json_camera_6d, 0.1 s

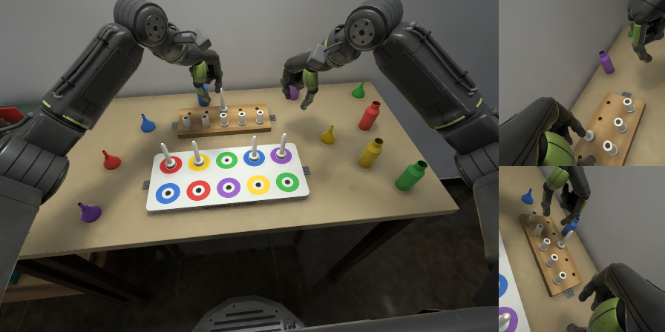R 110 -158 567, 0 61 80, -66 -60 46, 20, tips 15 23 124, 15 72 125, 6 44 73, -10 41 64, -21 39 57. L -91 -180 591, 11 64 76, -48 70 -52, 15, tips 15 -26 124, 15 -69 126, 6 -43 73, -10 -41 64, -21 -39 59. Base. Camera 486, 0 -60 -80
{"right": {"position": [0.110, -0.158, 0.567], "rotation": [-0.750, 0.528, -0.399, -0.662, -0.595, 0.456], "gripper": 0.020, "thumb": [0.015, 0.023, 0.124], "index": [0.015, 0.072, 0.125], "middle": [0.006, 0.044, 0.073], "ring": [-0.010, 0.041, 0.064], "little": [-0.021, 0.039, 0.057]}, "left": {"position": [-0.091, -0.180, 0.591], "rotation": [0.868, 0.310, -0.388, -0.484, 0.701, -0.523], "gripper": 0.015, "thumb": [0.015, -0.026, 0.124], "index": [0.015, -0.069, 0.126], "middle": [0.006, -0.043, 0.073], "ring": [-0.010, -0.041, 0.064], "little": [-0.021, -0.039, 0.059]}, "base": [0.000, 0.000, 0.000]}

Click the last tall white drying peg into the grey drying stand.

{"right": {"position": [0.111, -0.157, 0.566], "rotation": [-0.751, 0.528, -0.397, -0.661, -0.598, 0.454], "gripper": 0.020, "thumb": [0.015, 0.023, 0.124], "index": [0.015, 0.071, 0.125], "middle": [0.006, 0.044, 0.074], "ring": [-0.010, 0.041, 0.066], "little": [-0.021, 0.039, 0.059]}, "left": {"position": [-0.080, -0.211, 0.627], "rotation": [0.869, 0.314, -0.381, -0.483, 0.701, -0.525], "gripper": 0.016, "thumb": [0.014, -0.025, 0.125], "index": [0.015, -0.069, 0.125], "middle": [0.006, -0.044, 0.073], "ring": [-0.010, -0.041, 0.066], "little": [-0.021, -0.039, 0.059]}, "base": [0.000, 0.000, 0.000]}
